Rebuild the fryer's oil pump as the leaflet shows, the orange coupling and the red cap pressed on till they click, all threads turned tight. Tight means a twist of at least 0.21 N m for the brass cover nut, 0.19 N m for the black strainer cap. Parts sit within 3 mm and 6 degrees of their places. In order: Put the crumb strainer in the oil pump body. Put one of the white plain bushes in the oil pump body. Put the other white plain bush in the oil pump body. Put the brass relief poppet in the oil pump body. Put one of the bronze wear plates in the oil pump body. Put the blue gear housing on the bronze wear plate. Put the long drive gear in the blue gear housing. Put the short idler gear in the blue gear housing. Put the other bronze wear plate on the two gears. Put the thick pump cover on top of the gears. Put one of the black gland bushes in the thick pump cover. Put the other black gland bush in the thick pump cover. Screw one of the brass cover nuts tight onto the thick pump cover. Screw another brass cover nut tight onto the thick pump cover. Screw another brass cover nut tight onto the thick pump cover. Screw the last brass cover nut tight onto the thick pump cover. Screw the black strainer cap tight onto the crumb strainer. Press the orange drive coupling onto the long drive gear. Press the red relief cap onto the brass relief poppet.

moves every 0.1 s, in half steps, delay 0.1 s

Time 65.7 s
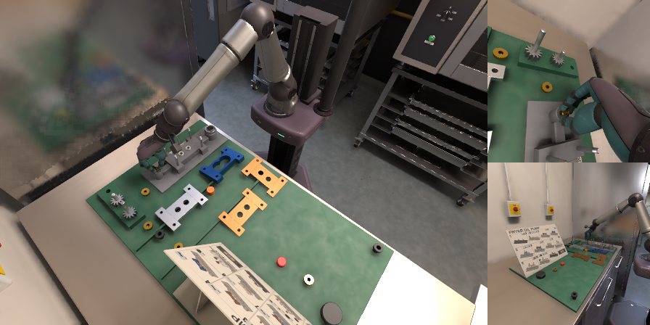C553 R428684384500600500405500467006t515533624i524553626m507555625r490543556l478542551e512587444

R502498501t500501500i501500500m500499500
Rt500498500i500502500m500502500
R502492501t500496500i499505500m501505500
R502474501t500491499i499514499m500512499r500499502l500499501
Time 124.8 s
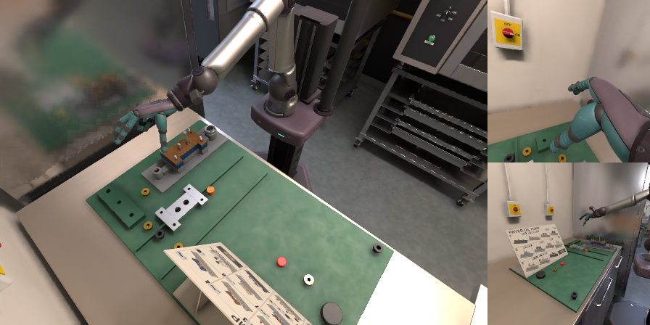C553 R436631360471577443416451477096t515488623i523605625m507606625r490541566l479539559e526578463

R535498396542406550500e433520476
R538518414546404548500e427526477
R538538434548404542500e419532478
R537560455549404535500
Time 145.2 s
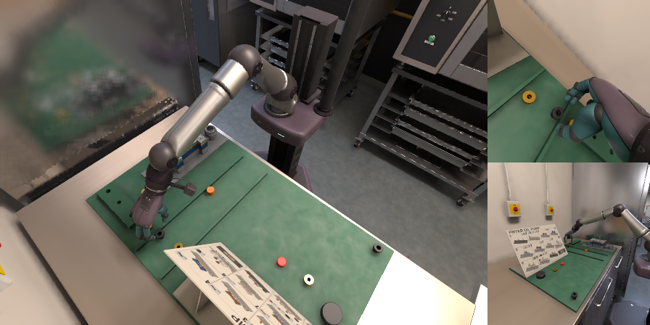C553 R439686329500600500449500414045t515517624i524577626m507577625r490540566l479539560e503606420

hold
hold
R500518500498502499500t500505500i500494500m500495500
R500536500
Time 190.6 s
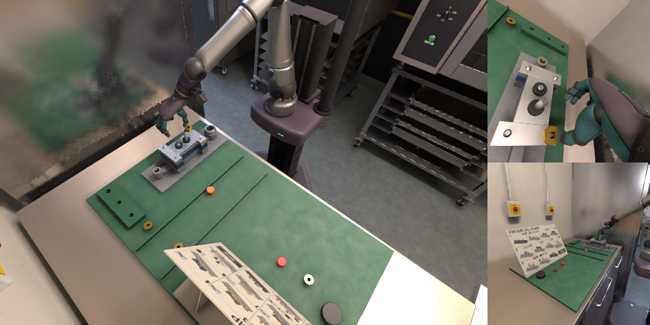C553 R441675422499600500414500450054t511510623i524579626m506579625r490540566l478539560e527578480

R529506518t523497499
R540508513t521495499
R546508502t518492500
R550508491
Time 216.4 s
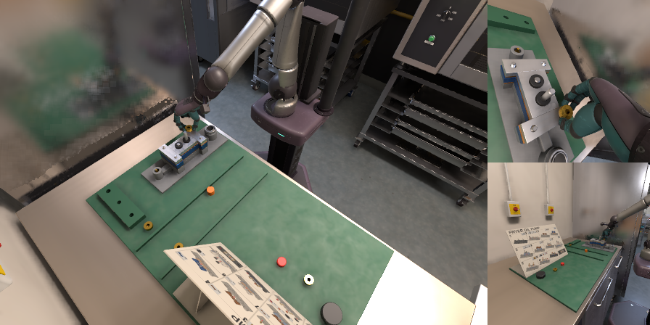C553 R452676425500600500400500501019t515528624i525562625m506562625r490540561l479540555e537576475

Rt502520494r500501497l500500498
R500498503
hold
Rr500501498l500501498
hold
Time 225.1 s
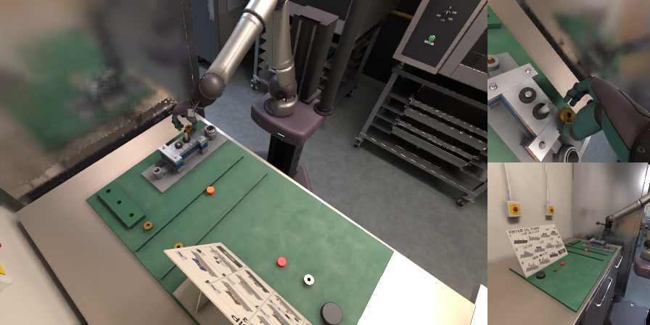C553 R451676424501600499406501535038t515520625i524573625m506574625r490540566l479539559e525578476

hold
R505500504t500506500i500496500m500495500
R510498507502500501500
R513498510t500506500i500496500m500495500
R510500507502502501500t500502500i500496500m500495500
Rt500500499i500496500m500495500
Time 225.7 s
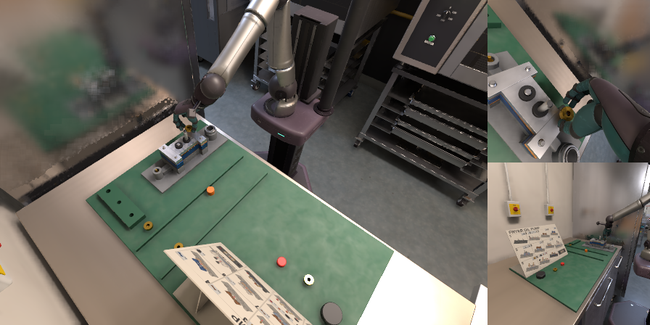C553 R452676424500600500406500535028t515526625i524569625m506568625r490540566l479539559e527577476

Ri500496500m500495500
Ri500496500m500495500
Ri500496500m500500499
Ri499500500m500499499
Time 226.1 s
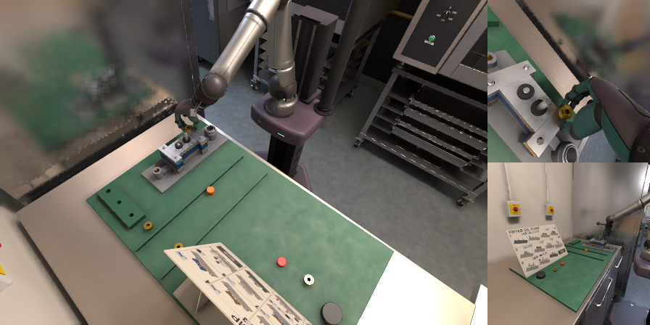C553 R452676425500600500407500536024t515525624i524564626m506564625r490540566l479539559e527577476

Rt500511498i499495499m500494498r500500499l500500499
Rt502522494i498490497m500488496r500500497l500500497
Rt501517495i499491497m500490496l501500497
Rt501517495i499491497m499490496r500500497
Rt501519495i499490497r500500497l501501497
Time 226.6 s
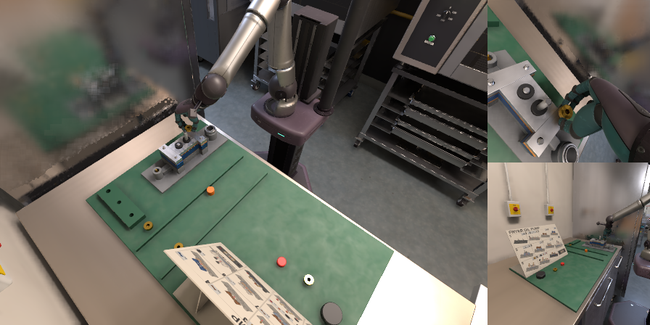C553 R452676425500600500407500536020t516528624i524564625m506563625r490540563l479539557e527577476

hold
R500498500499512502500t501519494m500490496r500500497
R501498498499524502500r500501497l500500498
R500498497500534500500
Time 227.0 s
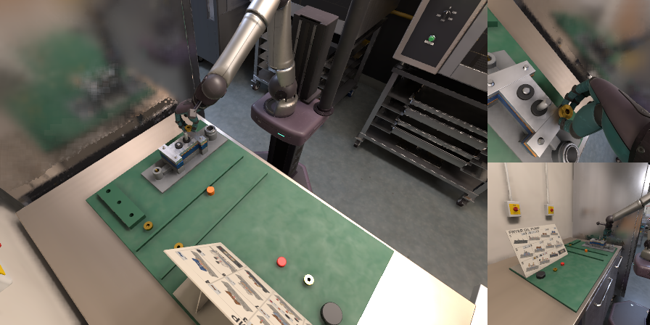C553 R452676425500600500409500541020t515528624i524563625m506563625r490540560l479540554e525578476

R500498497500538500500t502521493i498489496m500488495r500501497l500501498
R498498499500540500500t504524492i498488496m500486494
R498498499500540500500t505527490i498487495m499484493r500501498
R500498500500542500500t507527490l500501499e450516490
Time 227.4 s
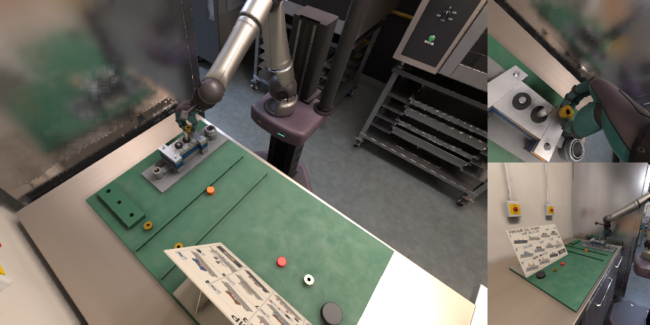C553 R452676424500600500419500559019t511529624i524562625m506563625r490541557l479541552e518579474

R500498500500542500500r499501499
R499498502500542500500t510526490m500484492r499501499
R500498503500542500500
R500498503500542500500
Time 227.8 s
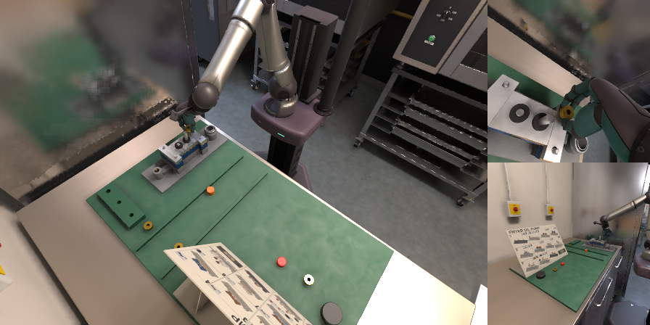C553 R452676424500600500435500576018t510529623i525561624m506564625r490542556l478542551e512582472

R500498503500540500500t512527490r500501500
R500498503500530500500
Rt515527490m499482492
R502498501500500500500
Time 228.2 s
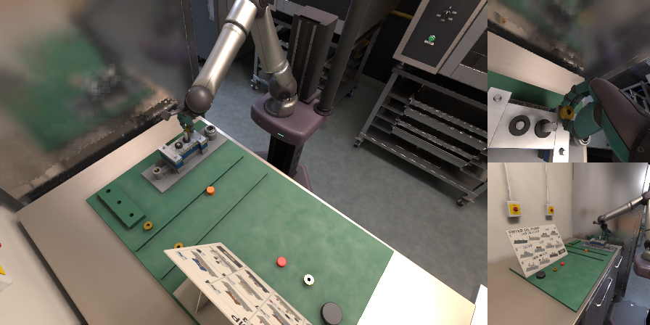C553 R452676424500600500448500586018t508529623i525560624m506564625r490543556l478542551e508583470

Rt517527489
hold
hold
hold
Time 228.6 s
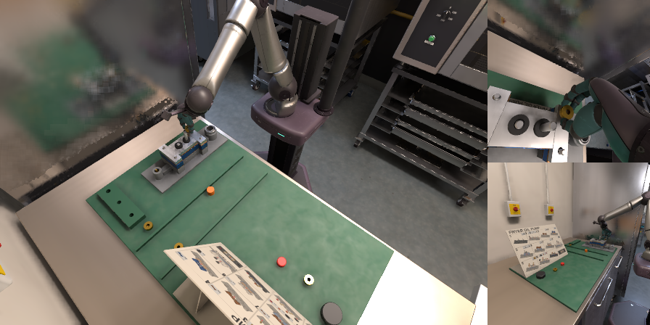C553 R452676424500600500446500584018t512529623i525561624m505563625r490543556l478542551e508583470

R499498502500510500500
R499498502500520500500
R499498502500528500500
R499498502500530500500
R502498501500528500500t503525491i496489496m501483491
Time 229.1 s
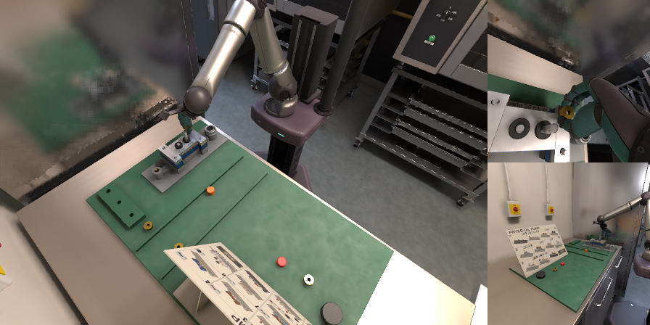C553 R451676424500600500455500589012t525534622i524559624m504563625r490543556l478542551e506584469

R507498500500524500500t491518493i498489497m501483493
Rt491508498m500485494
Rt491508498i499490497m499484494
Rt491509497i498489496m499483493
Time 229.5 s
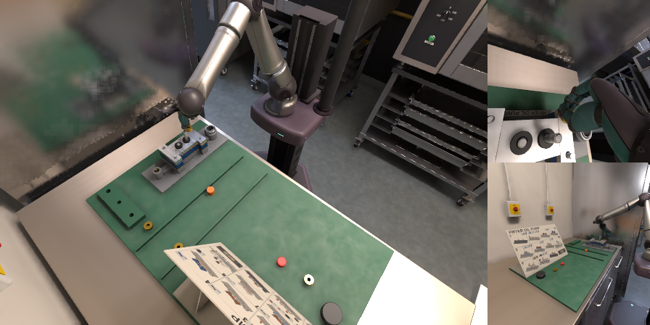C553 R450676425499600500466499594000t528549617i523556624m505560625r490543556l478542551e504585468

Rt491510496i498488496m500482492
R509500494498500499500t491511495i498487495
Rm501481491
Rt492507497i498490496m501484493
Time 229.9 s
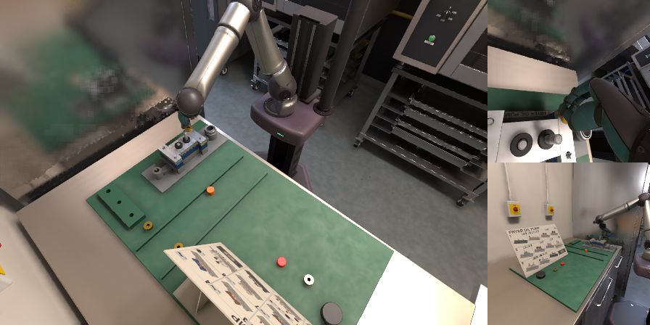C553 R450675425499600500467499594000t528550618i523556624m506559626r490543556l478542551e504585468

R510498493t492491503i500502499m500498497r500499504l501498502
Rt489474506i501516501m499511499r500497508l500499504
R510496493t489467506i502520501m500517499r500498506l501498505
R511484496t487463507i500517501m499518500l500499504
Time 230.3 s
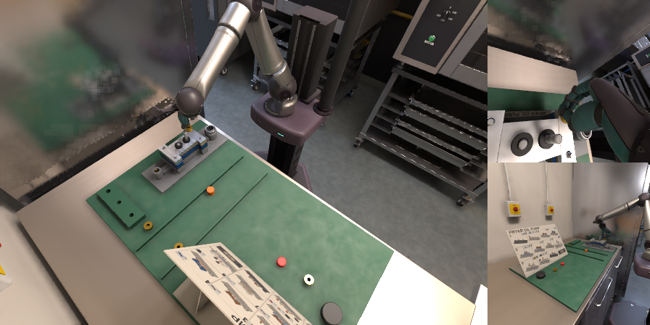C553 R450675425499600500467500594010t527543619i524569625m507568625r490540563l478540555e504585467

R514466495498496499500t485462505m499510500r500500502l500500502e514492508
R503434490500484500500t491484500m499503500r500500502l500500502
R494406475500464500500t498500500m500499500r500500502
R484402445500442500500t501507500r500500502l500500502
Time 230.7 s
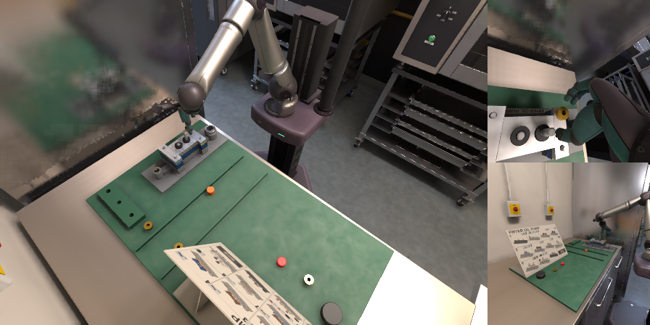C553 R451667423500600500460500592053t513510624i523577625m506578625r490540565l478539558e508583469

R475416408500428500500
R468448377500420500500l501500501e470516480
R463482358500418500500e443530469
R459510353499418502500t501501500e431538462
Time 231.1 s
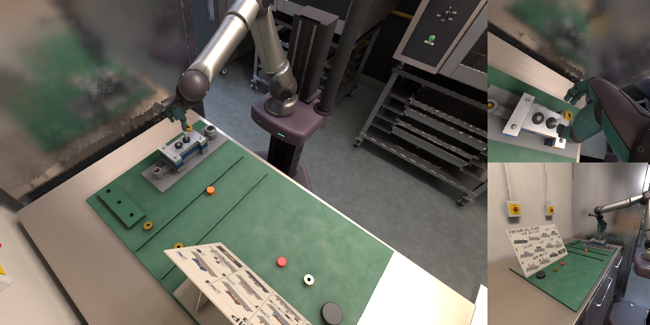C553 R447656405501600500426501567046t514516624i523577625m506577625r490540566l479539559e506584466

R460530351499418502500l500500501e428544455
R462544352499416502500e427550454
R463554354499416502500e428556452
R461562357499416502500e428562452
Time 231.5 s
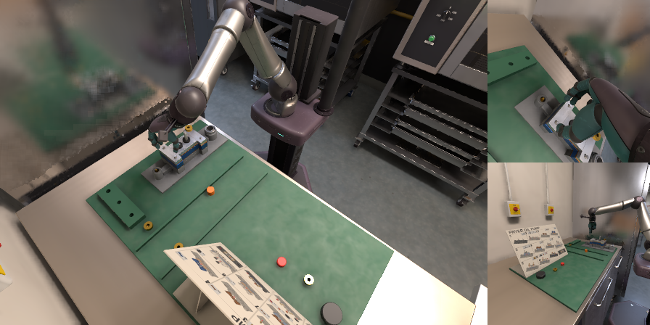C553 R440662381501600501404501527046t515516624i523577625m506577625r490540566l479539560e494592459

R463568358497416500500e428570452
R463574361497416500500e426578451
R463576364496416502500e428586450
R465580368496418502500e432596448
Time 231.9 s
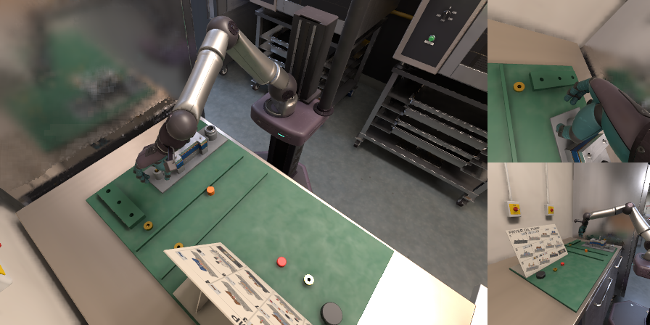C553 R434673358501600501402501481046t515516624i523577625m506577625r490540566l479539560e483604451

R465580375496422502500e436604446
R471576390497432500500
R476566413497446500500
R484550442497464500500
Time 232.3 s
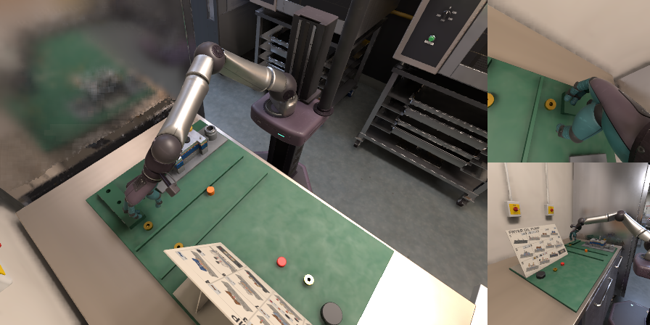C553 R429685340501600501417501444046t515516624i523577625m506577625r490540566l479539560e474619442

R492530468496480502500
hold
hold
hold
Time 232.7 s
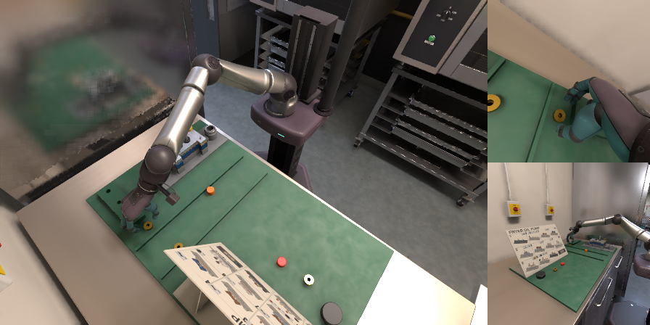C553 R428689335500600500422500437046t515516624i523577625m506577625r490540566l479539560e472624440

R500500503500500500500
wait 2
R502518504t500505500i500495500m500496500
R501536506
R501544506i500495500m500496500
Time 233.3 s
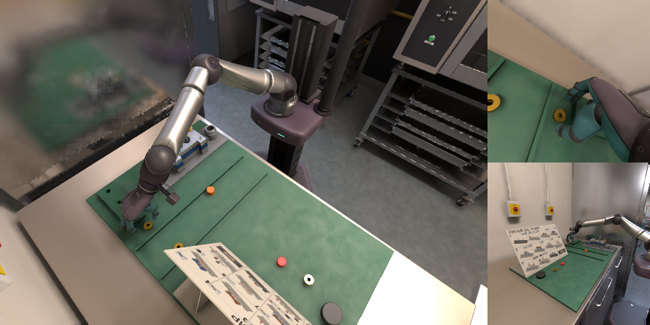C553 R428691336500600500422500437041t515519624i523575625m506575625r490540566l479539560e472624440

R501538506t500504500i500495500m500496500
Ri500495500m500496500
R500510503t500503500i500495500m500496500
Rt500504500i500495500m500496500
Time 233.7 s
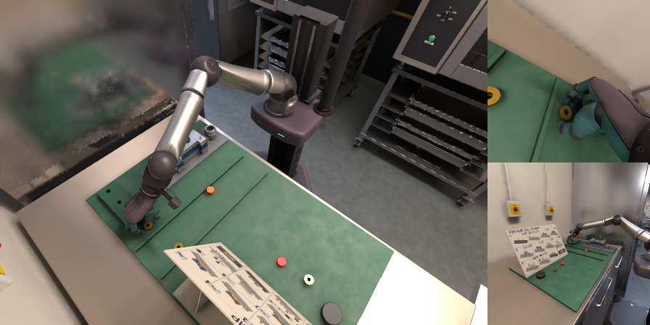C553 R428696336500600500422500437031t515523624i523568625m506570625r490540566l479539560e471626440

Ri500495500m500496500
Rt500504500i500495500m500496500
Rt500504500i501500500m500496500
Rt500499500i500501500m500496500
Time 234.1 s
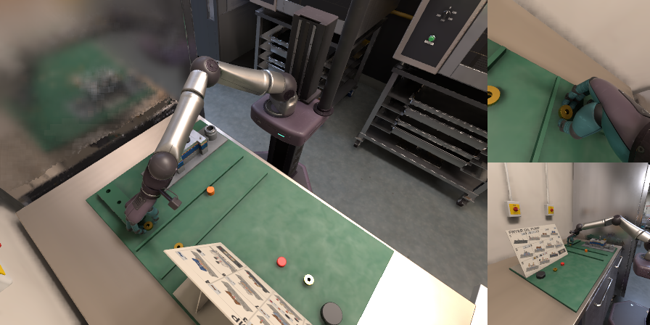C553 R428697336500600500422500437024t515526624i524564626m506565625r490540566l479539560e471626440

R502494501m500496501
R502480504500498500500t500502500i500498500m501500500e498500506
R506462512t500507499i500496499m500499499r500500499l500500499e499490514
R510440536500496500500t500509498i499496499m500499498r500500497l500500497
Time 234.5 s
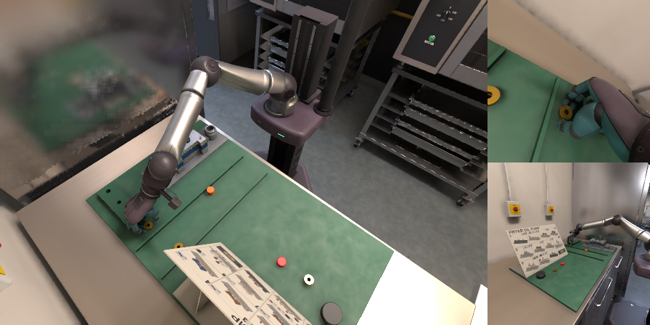C553 R428695336500600500422500437024t515525625i524565626m507563626r490540566l479539560e471625441

R520424563500492500500i499495498m499497498l501500497
R529416590500490500500t501508499r500500497
R536416611500490500500t501508498i499494498m500496499r500500497l501501498e517426616
R541422624500488500500t502510498l501500498
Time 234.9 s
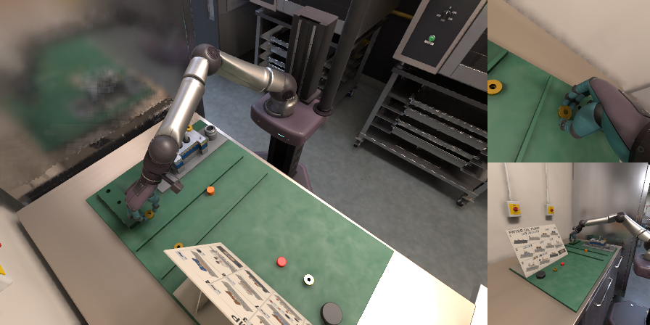C553 R431684346500600499425500434021t515527624i524564625m506563624r490540563l479540557e473614454

R542428633501488498500t502511497i499494499m500496499r500500497l500500498
R545436638501488498500r500500497l500500498e544438637
R546444641501488498500l500500498e551448637
R545456638501488498500i499493498r500501497l500501498e553460634
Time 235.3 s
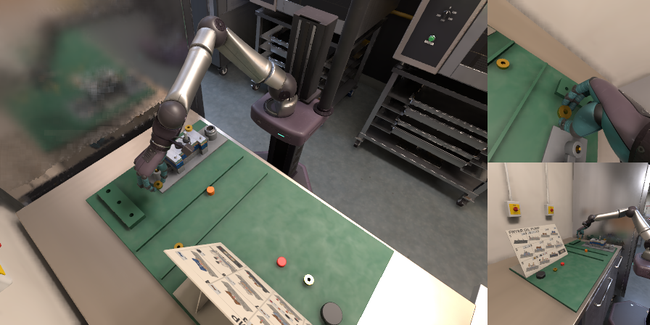C553 R437672367500600499429499429021t515528624i524564626m506563625r490540559l479540554e479604476

R543468631501488498500e555470625
R537488606501490498500e546484601
R528506579r500501499l500501498e532494573
R516512548
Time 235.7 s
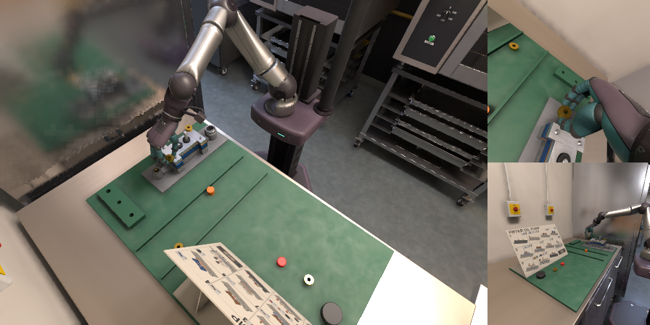C553 R444668387500600500434500425021t515528624i524564626m506563625r490541557l478541552e487600494

R509508524
Rr500501499
hold
hold
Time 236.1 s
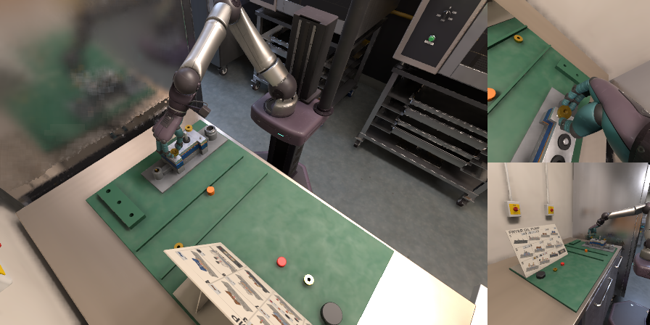C553 R445670391500600500434500425021t515528624i524564626m506563625r490542556l478542551e488600496

hold
R499502502
R497506500499498502500
R497512500
R499516502
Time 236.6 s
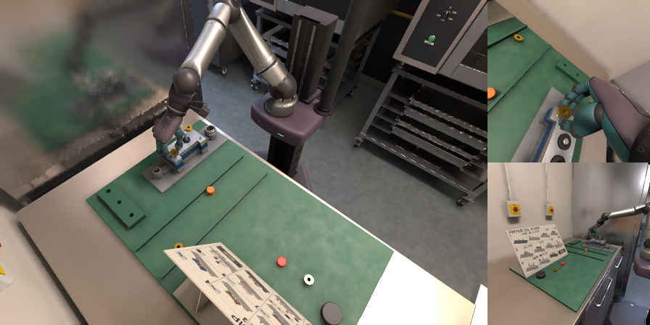C553 R444671391500600500435500424021t515528624i524564626m506563625r490542556l478542551e488600497

R500518503
R502520501
R502518501
R502514501t501511497m500498499r499501500
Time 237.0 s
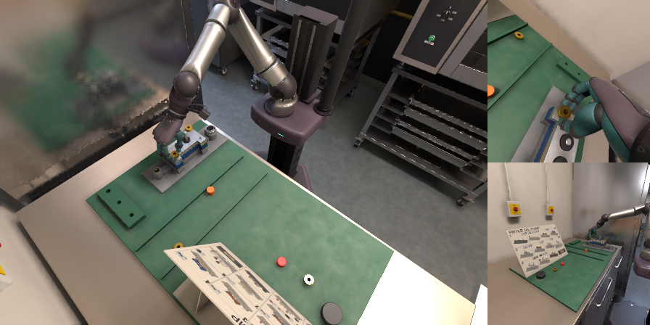C553 R444673391500600500435500424020t515527624i524563625m506561624r490542556l478542551e487600496

R502510501
hold
hold
hold
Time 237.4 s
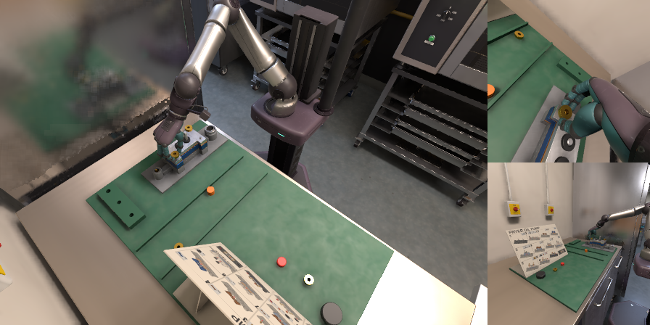C553 R444674391500600499435499424020t515527624i524563625m506562624r490543556l478542551e487600496

R498506499t501509498i499496499m500499500
R498504496t500503500i500498500
R496504495t500499500i500501500m500501500
R496502495t500497500i500504500m500503500
R496500495t500496499i500506500m500506500
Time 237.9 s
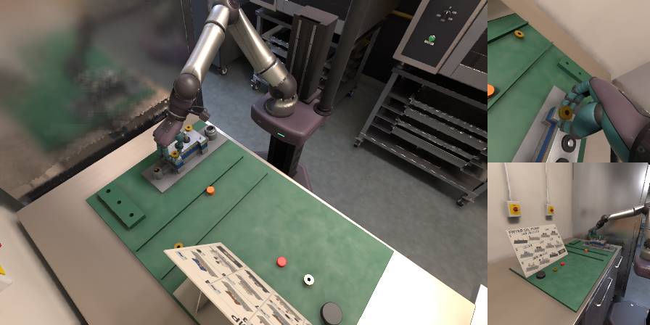C553 R444675391500600500435500424025t515523625i524564625m506563624r490543556l478542551e487601495

R496498495t500488499i500515500m500515500r500498503l500499504
R498496493t500488500m500514501r500499503l500499503
R498496493t500491500r500498506l501498506
R499496494t500499500l500500503
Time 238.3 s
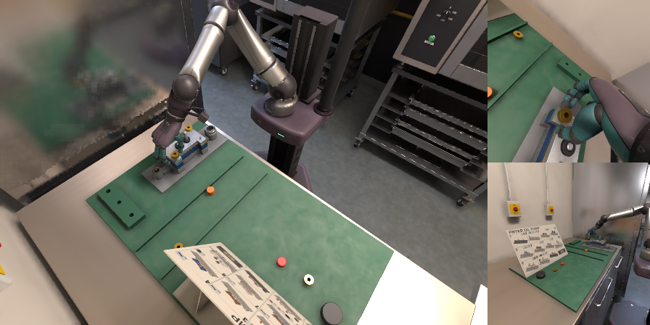C553 R443675390500600500435500424052t515511624i524578625m506578625r490542560l478540554e486601494

R498496493t500503500l500500503
R494496485r500500502l500500502
R492498474r500500502
R494498468e481508473
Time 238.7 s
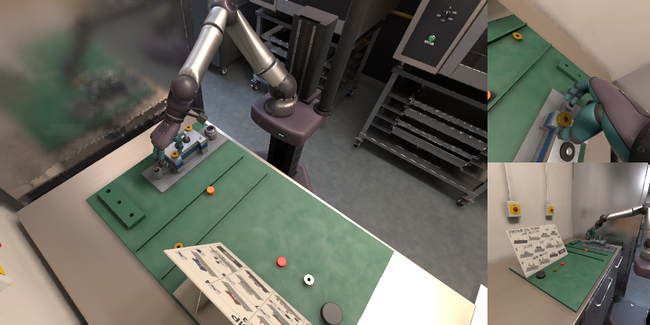C553 R442674387500600500435500424054t514510624i524579625m506579625r490541564l478540558e485601492

R497498468t501506500r500500502l501500501e483506472
R493498470t502511500e482508474
R485500473t502515500e483510477
R477500487t500518500l500499501e486512489
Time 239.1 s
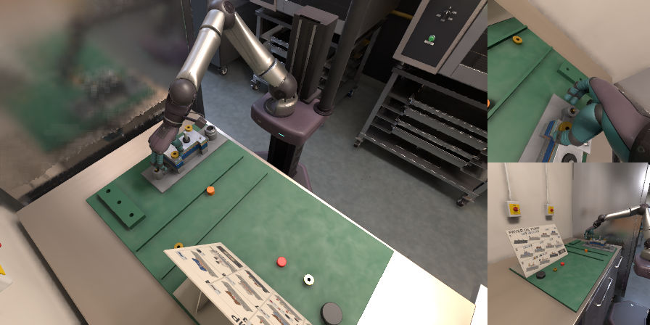C553 R442674383500600500435500424059t519505624i524579625m506579625r490541565l479540559e482603488

R472500507t497518500e490512503
R479498521t495512499e496508515
R485498529t491507499e501504521
R491500531t490499500e503504522
